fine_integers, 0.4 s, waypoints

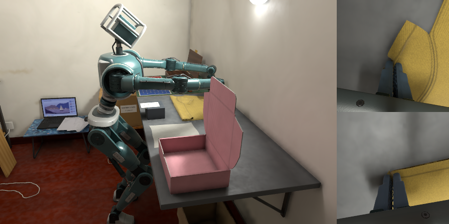R 599 -63 14, -1 0 -100, -99 -17 1, 4. L 625 255 15, 1 1 -100, -99 -16 -1, 4. Base. Camera 262 -1492 666, 3 92 -40, 100 -3 0
59886,-6304,1442,23936,-20242,-19,380,62517,25517,1475,-23883,20233,-53,353,0,0,0

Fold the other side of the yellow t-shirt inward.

59879,-6504,1242,23876,-20351,18,0,62317,25523,1475,-23896,20325,19,65,18,11,0
